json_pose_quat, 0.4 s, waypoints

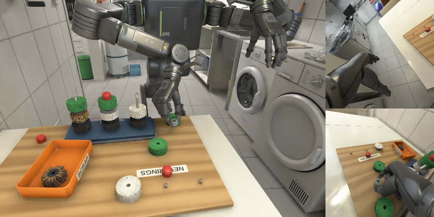R 516 -107 75, 28 20 -94, 57 -82 0, 11, tips 15 27 124, 15 62 125, 7 44 65, -9 41 57, -21 41 52. L 481 185 259, 0 0 -100, -100 0 0, 96, tips 15 12 123, 21 -106 124, 4 -106 125, -13 -107 122, -28 -104 102. Base. Camera 1025 -252 421, -85 18 -49, 20 98 1
{"right": {"position": [0.516, -0.107, 0.075], "rotation": [0.052, -0.940, -0.295, -0.166], "gripper": 0.011, "thumb": [0.015, 0.027, 0.124], "index": [0.015, 0.062, 0.125], "middle": [0.007, 0.044, 0.065], "ring": [-0.009, 0.041, 0.057], "little": [-0.021, 0.041, 0.052]}, "left": {"position": [0.481, 0.185, 0.259], "rotation": [0.001, 0.707, -0.707, -0.001], "gripper": 0.096, "thumb": [0.015, 0.012, 0.123], "index": [0.021, -0.106, 0.124], "middle": [0.004, -0.106, 0.125], "ring": [-0.013, -0.107, 0.122], "little": [-0.028, -0.104, 0.102]}, "base": [0.000, 0.000, 0.000]}

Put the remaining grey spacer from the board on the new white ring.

{"right": {"position": [0.502, -0.138, 0.156], "rotation": [0.053, -0.940, -0.295, -0.166], "gripper": 0.000, "thumb": [0.017, 0.042, 0.120], "index": [0.017, 0.049, 0.121], "middle": [0.007, 0.045, 0.063], "ring": [-0.010, 0.042, 0.056], "little": [-0.022, 0.042, 0.050]}, "left": {"rotation": [0.000, 0.707, -0.707, -0.001]}}
